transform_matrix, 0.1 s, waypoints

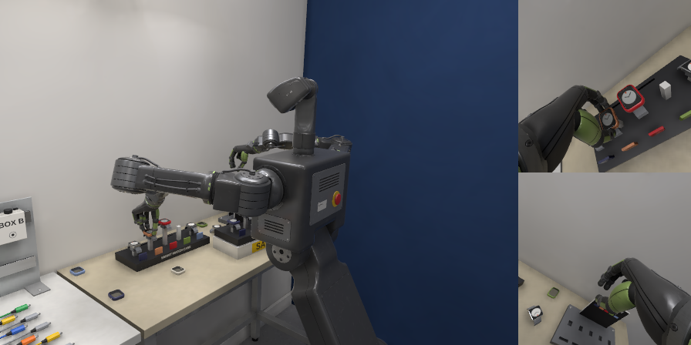R 537 -311 287, 37 0 -93, 93 0 37, 16, tips 15 31 125, 24 62 125, 6 62 125, -10 40 66, -22 39 59. L 585 119 106, 0 -1 -100, -100 9 0, 39, tips 14 -19 124, 25 -72 125, 7 -73 125, -10 -43 56, -22 -42 51. Base. Camera -531 947 657, 58 -78 -23, -80 -60 3
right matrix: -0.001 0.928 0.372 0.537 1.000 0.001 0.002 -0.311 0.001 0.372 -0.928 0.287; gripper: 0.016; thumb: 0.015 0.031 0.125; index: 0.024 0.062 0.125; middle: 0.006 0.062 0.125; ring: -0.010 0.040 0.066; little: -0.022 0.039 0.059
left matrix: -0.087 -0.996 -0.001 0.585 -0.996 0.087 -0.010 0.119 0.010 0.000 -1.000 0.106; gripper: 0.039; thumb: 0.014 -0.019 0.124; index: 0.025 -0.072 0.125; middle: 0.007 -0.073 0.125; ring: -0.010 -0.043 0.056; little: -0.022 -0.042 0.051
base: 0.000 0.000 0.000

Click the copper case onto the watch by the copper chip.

right matrix: -0.001 0.929 0.371 0.538 1.000 0.001 0.001 -0.311 0.000 0.371 -0.929 0.287; index: 0.025 0.062 0.125; little: -0.021 0.039 0.060
left matrix: -0.087 -0.996 -0.009 0.584 -0.996 0.087 -0.007 0.119 0.008 0.009 -1.000 0.094; gripper: 0.024; thumb: 0.020 -0.064 0.106; index: 0.022 -0.050 0.119; middle: 0.006 -0.050 0.117; ring: -0.010 -0.043 0.055; little: -0.021 -0.041 0.052
base: 0.000 0.001 0.000
